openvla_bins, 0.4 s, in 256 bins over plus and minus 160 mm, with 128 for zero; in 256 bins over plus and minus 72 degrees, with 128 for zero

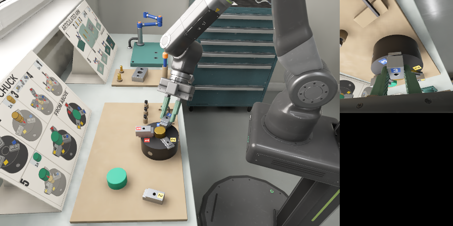R -7 13 770, -29 95 13, 89 31 -33, 26. Base. Camera 602, 4 -77 -64

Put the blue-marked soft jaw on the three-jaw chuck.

128 133 132 128 128 128 37 128 128 128
